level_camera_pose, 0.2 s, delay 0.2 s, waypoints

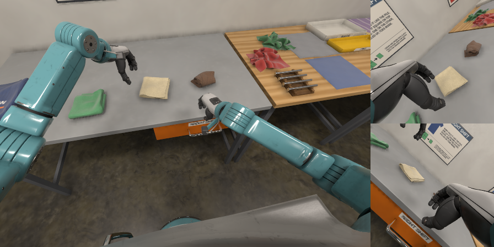R 76 493 410, -12 95 30, -27 -32 91, 34, tips 15 22 124, 21 71 125, 4 71 125. L -203 375 497, 15 99 6, -8 8 -99, 60, tips 15 -10 124, 21 -84 126, 4 -84 126. Base. Head -12 54. Camera 1386, 0 81 58, 100 0 0
R519623353488595530473468591034t500500500i500500500m500500500 L449594374515599506492508401060t500500500i500500500m500500500 B500500500 E500500

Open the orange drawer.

R524641348490592537478462590034t500499500 L449594374515599506492507401060t501500500 B500501500
